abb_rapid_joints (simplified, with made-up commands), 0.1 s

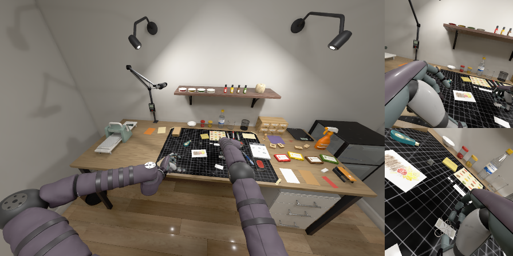R joints -14 78 -31 40 28 29 -23, 848 -145 13, 2 2 -100, 97 22 3, 16, tips 15 18 122, 16 63 123, 6 35 74, -8 33 65, -22 33 59. L joints 71 54 82 134 21 -43 -36, 596 141 182, 53 -62 -58, -85 -44 -30, 51, tips 15 7 140, 15 -83 138, 7 -35 80, -9 -32 70, -22 -32 63. Torso joints 479. Camera 63 11 792, 83 9 -54, 11 -99 0
T_ROB_R: MoveAbsJ [-14.2,78.4,-31.1,40.4,27.6,29.1,-22.5], v10, fine, tool0;
T_ROB_R: g_MoveTo 16.0;
T_ROB_R: Set_thumb [15.3,17.8,122.2];
T_ROB_R: Set_index [15.6,62.5,122.6];
T_ROB_R: Set_middle [6.3,35.1,74.4];
T_ROB_R: Set_ring [-8.5,33.2,64.7];
T_ROB_R: Set_little [-22.0,33.0,58.5];
T_ROB_L: MoveAbsJ [71.3,53.8,81.8,134.3,21.1,-43.2,-35.9], v10, fine, tool0;
T_ROB_L: g_MoveTo 50.7;
T_ROB_L: Set_thumb [15.1,6.8,140.0];
T_ROB_L: Set_index [15.2,-83.0,137.8];
T_ROB_L: Set_middle [6.6,-34.8,80.0];
T_ROB_L: Set_ring [-9.1,-32.3,70.4];
T_ROB_L: Set_little [-22.1,-31.8,62.6];
Set_torso [478.9];

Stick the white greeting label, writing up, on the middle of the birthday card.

T_ROB_R: MoveAbsJ [-10.7,65.9,-18.5,54.9,34.0,21.9,-43.4], v600, fine, tool0;
T_ROB_R: g_MoveTo 13.9;
T_ROB_R: Set_thumb [15.1,18.8,121.7];
T_ROB_R: Set_index [15.9,60.0,121.6];
T_ROB_R: Set_middle [6.3,35.1,74.3];
T_ROB_R: Set_ring [-8.4,33.3,64.6];
T_ROB_R: Set_little [-21.9,33.1,58.4];
T_ROB_L: MoveAbsJ [64.8,56.7,75.3,124.4,21.2,-32.2,-37.9], v400, fine, tool0;
T_ROB_L: g_MoveTo 39.1;
T_ROB_L: Set_thumb [15.2,-2.2,133.6];
T_ROB_L: Set_index [15.2,-75.6,126.1];
T_ROB_L: Set_middle [6.5,-34.8,79.9];
T_ROB_L: Set_ring [-9.1,-32.3,70.3];
T_ROB_L: Set_little [-22.2,-31.8,62.5];
